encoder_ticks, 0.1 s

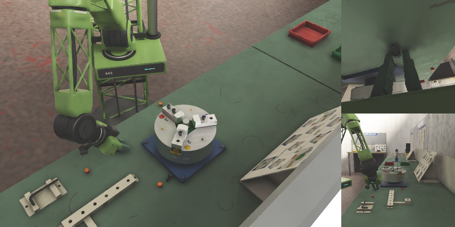R joints 12 38 109 33 61 30, 736 -30 5, -23 54 -81, -92 -40 0, 18. Torso joints 567. Base. Camera 1393 -28 838, -68 16 -72, 20 98 2
2189,2481,3290,2428,2737,2394,18,567,0,0,2048

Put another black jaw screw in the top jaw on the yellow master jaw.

2178,2455,3294,2398,2709,2426,24,568,0,0,2048
